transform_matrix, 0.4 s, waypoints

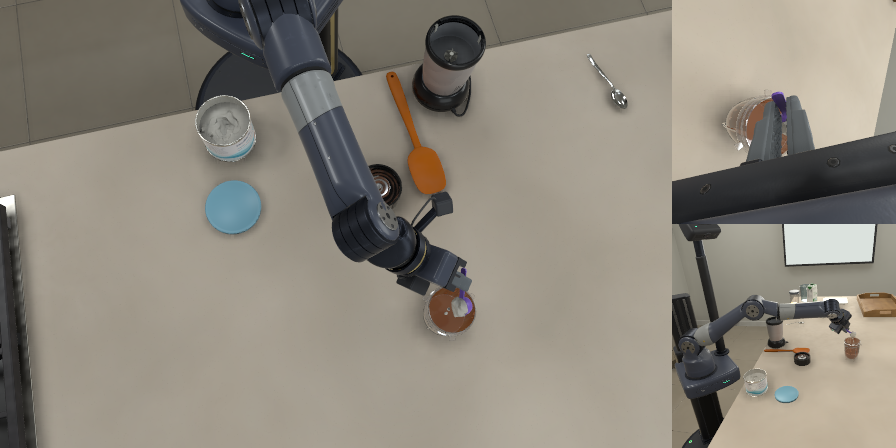R 418 678 1071, -21 67 -71, 5 73 68, 8. Camera 651 597 1943, -23 -14 -96, -53 85 0
matrix: -0.978 0.045 -0.205 0.418 -0.107 0.734 0.671 0.678 0.181 0.677 -0.713 1.071; gripper: 0.008

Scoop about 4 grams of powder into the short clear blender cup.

matrix: -0.857 0.377 -0.352 0.426 -0.094 0.558 0.825 0.675 0.507 0.739 -0.443 1.072; gripper: 0.000
